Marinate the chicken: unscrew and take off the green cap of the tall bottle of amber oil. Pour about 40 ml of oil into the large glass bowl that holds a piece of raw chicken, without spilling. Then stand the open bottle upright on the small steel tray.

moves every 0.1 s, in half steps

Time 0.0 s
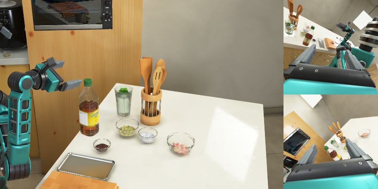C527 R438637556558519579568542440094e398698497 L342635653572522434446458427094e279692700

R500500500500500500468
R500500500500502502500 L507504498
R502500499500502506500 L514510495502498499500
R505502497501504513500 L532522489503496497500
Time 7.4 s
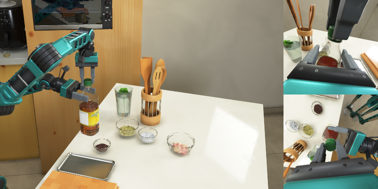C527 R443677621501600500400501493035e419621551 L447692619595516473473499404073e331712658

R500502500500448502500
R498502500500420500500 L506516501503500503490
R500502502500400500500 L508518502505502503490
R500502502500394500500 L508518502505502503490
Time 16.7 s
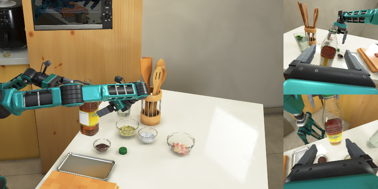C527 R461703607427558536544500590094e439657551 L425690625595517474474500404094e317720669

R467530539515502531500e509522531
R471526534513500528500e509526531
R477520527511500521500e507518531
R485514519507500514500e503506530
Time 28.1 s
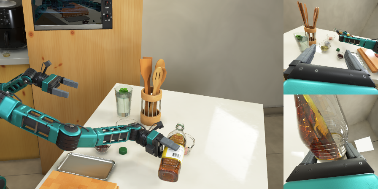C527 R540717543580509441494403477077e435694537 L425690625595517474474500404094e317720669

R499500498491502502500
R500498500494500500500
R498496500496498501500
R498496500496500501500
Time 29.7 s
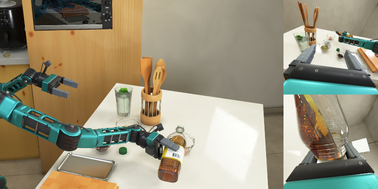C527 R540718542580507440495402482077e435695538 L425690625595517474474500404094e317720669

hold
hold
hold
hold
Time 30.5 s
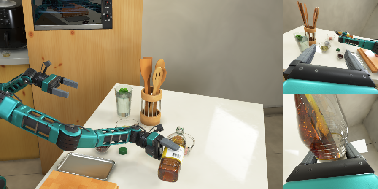C527 R540718542580506440497401486077e435695538 L425690625595517474474500404094e317720669

R498488500491500502500
R500488500491500502500
hold
hold
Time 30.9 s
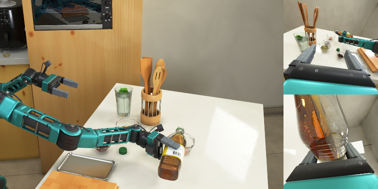C527 R540717542580504440498401490077e435695538 L425690625595517474474500404094e317720669

hold
hold
hold
hold
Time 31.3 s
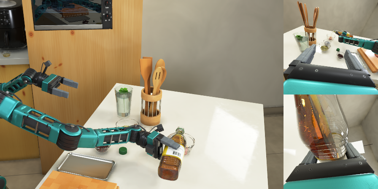C527 R540717542580504440498401490077e435695538 L425690625595517474474500404094e317720669

hold
hold
hold
hold
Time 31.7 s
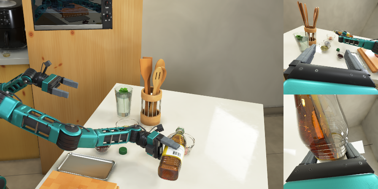C527 R540717542580504440498401490077e435695538 L425690625595517474474500404094e317720669

hold
hold
hold
hold
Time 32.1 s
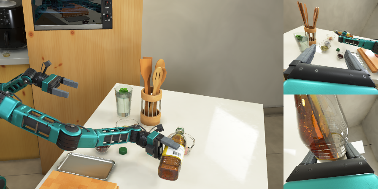C527 R540717542580504440498401490077e435695538 L425690625595517474474500404094e317720669

hold
R498496500500500498500
R498498500502500499500
R498500500504500499500
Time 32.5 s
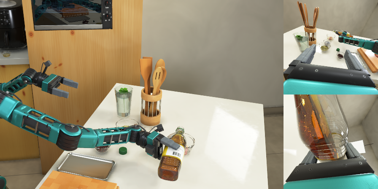C527 R540717542580505440497401488077e435695538 L425690625595517474474500404094e317720669

R498500501507500498500
R500500502507500496500
R500498502507500498500
R500498502504500499500
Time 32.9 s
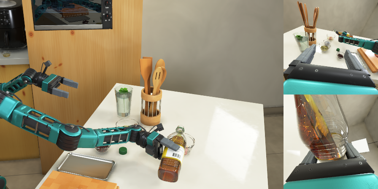C527 R540718543580507440496402483077e435695538 L425690625595517474474500404094e317720669

hold
hold
R498494500
hold
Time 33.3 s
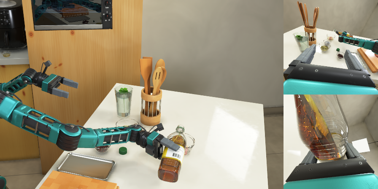C527 R540718543580507440496402482077e435695538 L425690625595517474474500404094e317720669

hold
hold
hold
hold
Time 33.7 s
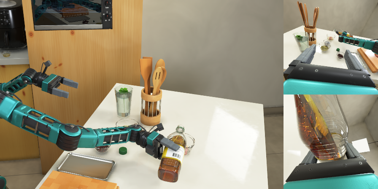C527 R540718542580507440496402482077e435695538 L425690625595517474474500404094e317720669

hold
hold
hold
hold
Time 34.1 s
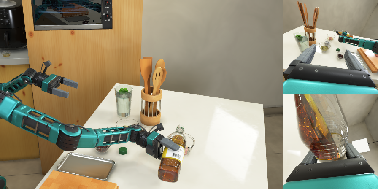C527 R540718542580507440496402482077e435695538 L425690625595517474474500404094e317720669

hold
hold
hold
hold
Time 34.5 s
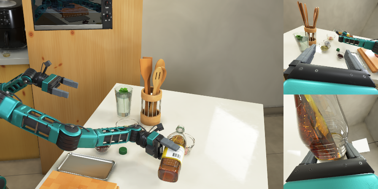C527 R540718542580507440496402482077e435695538 L425690625595517474474500404094e317720669

hold
R498496500496500499500
R498496500494500500500
R498492500491500502500
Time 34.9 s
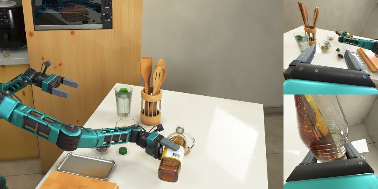C527 R540718542580506440496401485077e435695538 L425690625595517474474500404094e317720669

R498488500489500501500
R498486500489500501500
R498488500491500502500
hold
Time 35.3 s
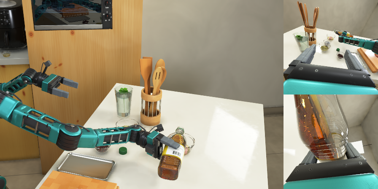C527 R540716542580504440498400491077e435695538 L425690625595517474474500404094e317720669

R498494500498500500500
hold
hold
hold
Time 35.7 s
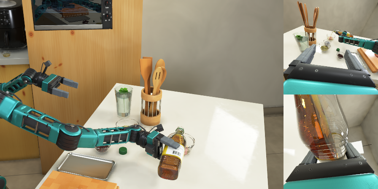C527 R539716542580503440498400491077e435695538 L425690625595517474474500404094e317720669

hold
hold
hold
hold
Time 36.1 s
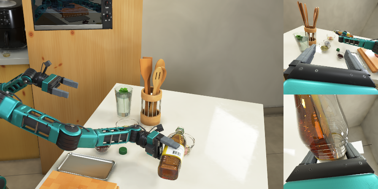C527 R539716542580503440498400491077e435695538 L425690625595517474474500404094e317720669

hold
hold
R500498502502500499500
R500500502
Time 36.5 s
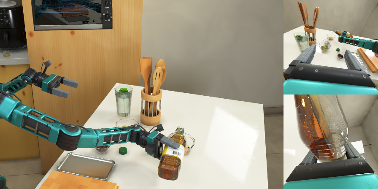C527 R540717542580504440497401490077e435695538 L425690625595517474474500404094e317720669

R498500500504500499500
R498500500507500498500
R500500500507500496500
R500500502507500496500
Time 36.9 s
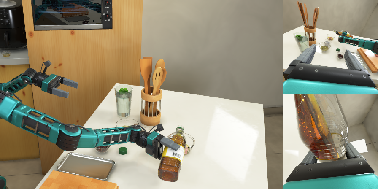C527 R540718542580506440496401484077e435695538 L425690625595517474474500404094e317720669

R499496504509500496500
R499492504513500497500
R499488504516500496500
R499486504516500496500
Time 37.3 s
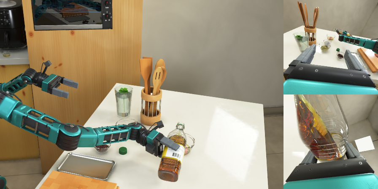C527 R540717543580511441493404473077e435694538 L425690625595517474474500404094e317720669

R501484504516500496500
R500480506518500494500
R500478508520500493500
R499480510522500493500
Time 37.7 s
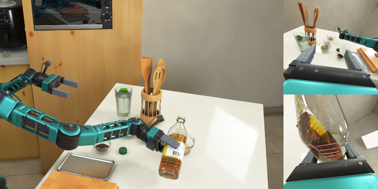C527 R540713545580517443489410458077e435693536 L425690625595517474474500404094e317720669

R501480511523500491500
R502478509525500492500
R500478506525500492500
R499484504516500496500
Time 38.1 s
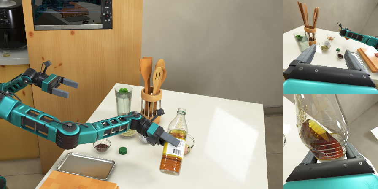C527 R541710546581522446484419443077e435691535 L425690625595517474474500404094e317720669

hold
R500496502
hold
hold
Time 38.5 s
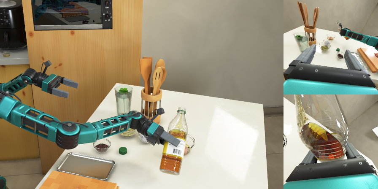C527 R541710547581523447484421441077e435690535 L425690625595517474474500404094e317720669

R493492502511496497500
R488486505522490493500
R478484505524484494500
R469488509522478495500
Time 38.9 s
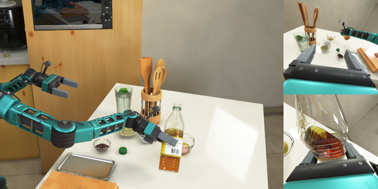C527 R538708548587528459488432427077e433684527 L425690625595517474474500404094e317720669

R461490509517472496500
R456492509515470498500
R452494508515468500500
R452496508514468502500e462418470
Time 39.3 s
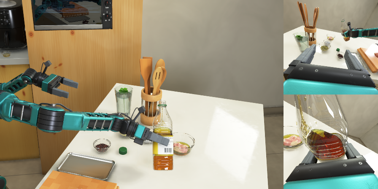C527 R529708550594530482503442419077e426662517 L425690625595517474474500404094e317720669

R453496507514470503500
R453494507514470503500
R451494506514468503500
R451494506514468503500
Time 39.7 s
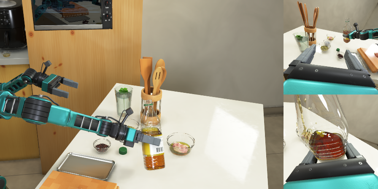C527 R517708553593534512528453416077e417650510 L425690625595517474474500404094e317720669

R451494506514468503500
R449494507513468505500
R449494507513468507500
R449494507511468507500
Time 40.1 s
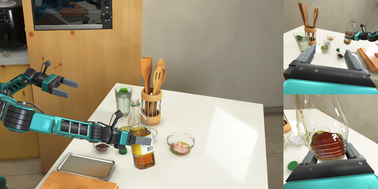C527 R506707554585536539551464422077e405652500 L425690625595517474474500404094e317720669

R447496507511468507500
R447496507511466507500
R447494507509466506500
R447494507508466508500
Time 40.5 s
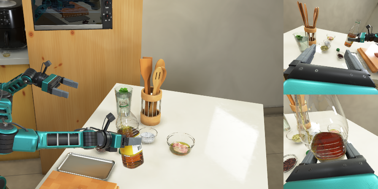C527 R494707556570538561571474435077e393665491 L425690625595517474474500404094e317720669

R446494509508466508500
R444492508508466508500
R444490508508466508500
R445490507506466508500
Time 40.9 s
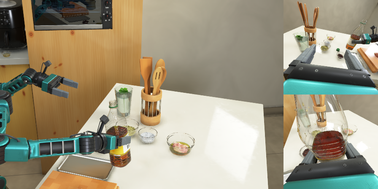C527 R481707557548538579588484454077e387674488 L425690625595517474474500404094e317720669

R442492508506464508500
R443492506504464507500
R443490506504464507500
R443490506504466507500
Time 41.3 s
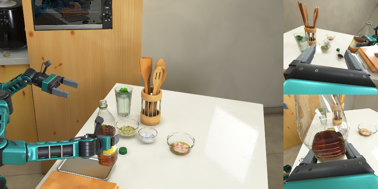C527 R468707558523539589597492479077e386676488 L425690625595517474474500404094e317720669

R441490506502464507500
R439490503502464507500
R441490504502464507500
R441490504503464505500e508504502
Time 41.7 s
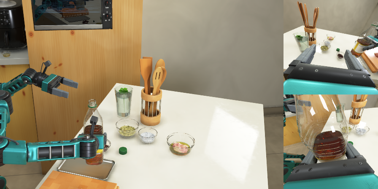C527 R455706558496539592600498506077e386676488 L425690625595517474474500404094e317720669

R446490503501466504500
R454492501501472502500
R468492502502480500500
R481492503502488500500
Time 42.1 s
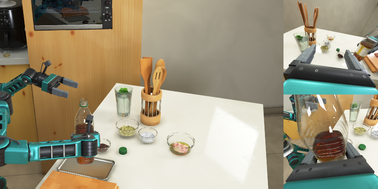C527 R446706558478538590597500524077e387676488 L425690625595517474474500404094e318720669

R491494502500494500500
R498496501502498500500
R500496500
hold
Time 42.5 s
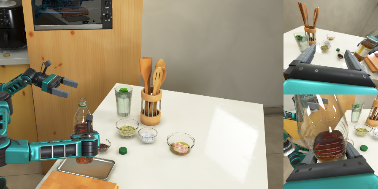C527 R445706558477538590597500525077e388676488 L425690625595517474474500404094e318720669

hold
hold
hold
R500498500
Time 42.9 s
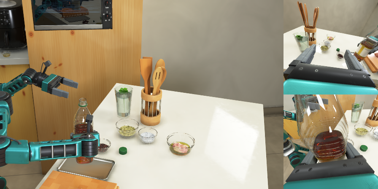C527 R445706558477538590597500525077e388676488 L425690625595517474474500404094e318720669

hold
hold
hold
R500500500
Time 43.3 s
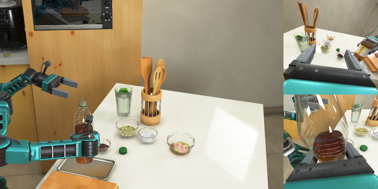C527 R445706558477538590597500525077e388676488 L425690625595517474474500404094e318720669

R500506502
R500516502
R500524502
R501526502
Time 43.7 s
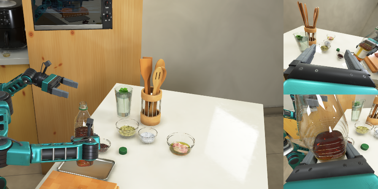C527 R446711559477538590597500525077e389677489 L425690625595517474474500404094e318720669

R500526502
R500522500
R500514500
R498508500
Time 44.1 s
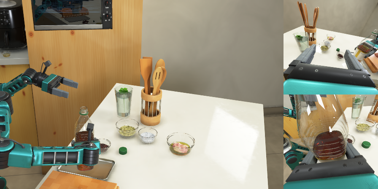C527 R446715559477538590597500525077e390678489 L425690625595517474474500404094e318720669

R498502500
hold
hold
hold
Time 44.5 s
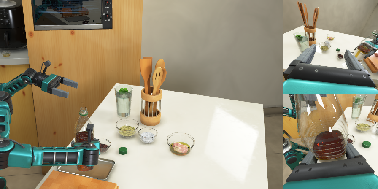C527 R446716559477538590597500525077e390678489 L425690625595517474474500404094e318720669

R500490500
R500482500
R502468500
R506458500502504500500
